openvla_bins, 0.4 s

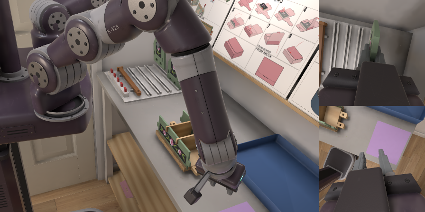R 153 188 754, 22 53 82, 82 35 -45, 34. L 7 -306 1550, -21 47 86, 91 -23 35, 14. Base. Camera 734, 7 -84 -53

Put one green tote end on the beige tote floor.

128 128 128 128 128 128 91 126 131 122 127 134 132 0 128 128 128
